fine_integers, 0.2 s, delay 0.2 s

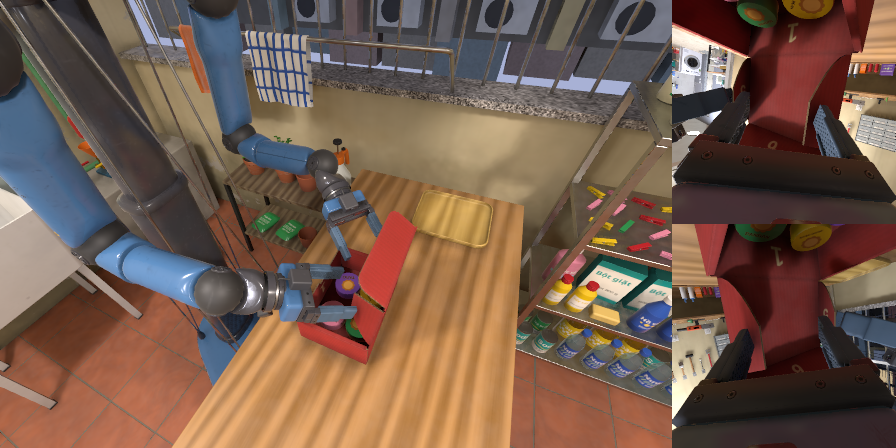R 489 -95 1067, 72 57 -40, -62 78 0, 80. L 489 29 1068, 71 -58 -41, 63 77 0, 80. Base. Camera 631 -379 1574, -32 63 -71, 91 41 -5
48920,-9459,106736,-6615,19018,4320,8044,48898,2852,106762,6789,19023,-4413,7999,0,0,0

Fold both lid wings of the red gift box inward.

47783,-14225,106679,-7309,18889,4848,9400,48436,4352,106770,7094,18930,-4613,7989,-20,4,0
